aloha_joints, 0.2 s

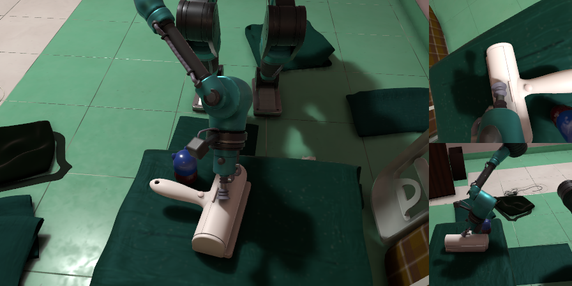R joints 116 3 -109 45 -132 41 85, 679 -4 289, 60 0 -80, -17 -98 -13, 40. Torso joints 23. Camera 1098 19 844, -71 -6 -70, -10 100 1
[2.032, 0.047, -1.896, 0.779, -2.310, 0.723, 1.480, 1.00, 0.023]

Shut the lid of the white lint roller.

[2.006, 0.029, -1.893, 0.730, -2.312, 0.699, 1.464, 1.00, 0.022]
